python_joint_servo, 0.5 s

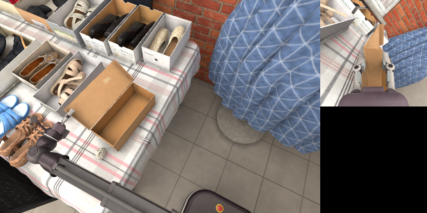R joints -93 193 193 -87 -89 -141, 205 877 180, 100 6 -6, 8 -63 77, 28. Torso joints 431. Camera 100 374 883, 38 23 -90, 46 -89 -3
arm.servo_j([-1.617, 0.193, 0.193, -1.515, -1.559, -2.458])
arm.gripper.move(0.028)
torso.move(0.431)

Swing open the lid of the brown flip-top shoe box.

arm.servo_j([-1.615, 0.198, 0.198, -1.477, -1.583, -2.520])
arm.gripper.move(0.025)
